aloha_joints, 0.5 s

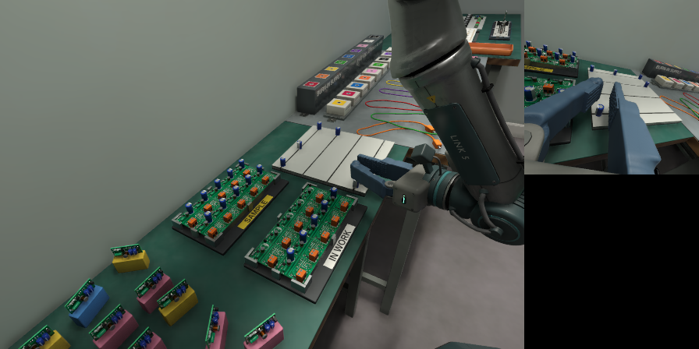R joints -17 86 130 -151 113 16, 487 22 63, 97 -17 -15, -17 -98 1, 15. Torso joints 316. Base. Camera 285 518 424, 57 -57 -59, -75 -65 -9
[-0.294, 1.492, 2.268, -2.633, 1.972, 0.283, 0.17, 0.316, 0.000, 0.000, 0.000]

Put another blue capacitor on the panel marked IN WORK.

[-0.388, 1.291, 2.344, -2.482, 1.536, 0.446, 0.21, 0.316, 0.000, 0.000, 0.000]
